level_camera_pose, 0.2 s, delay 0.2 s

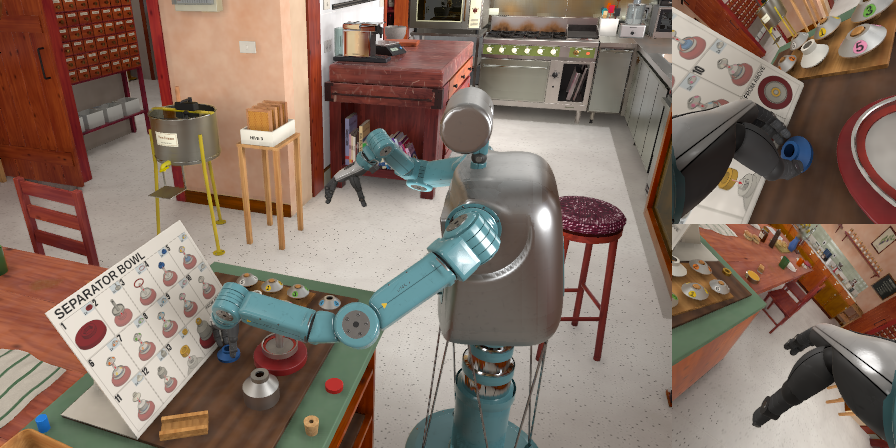R 23 687 1583, 0 100 0, -96 0 29, 96, tips 15 -12 123, 21 106 124, 4 106 125. L -280 859 1082, 0 100 0, 55 0 -84, 39, tips 15 -20 125, 21 -74 125, 4 -74 125. Base. Camera 1697, -1 44 90, 100 1 0
R506672646500600500404500529096t500500500i500500500m500500500 L430715521500600500555500416039t500500500i500500500m500500500 B500500500

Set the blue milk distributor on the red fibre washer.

L430715520500600500555500416031t500494500i500505500m500505500
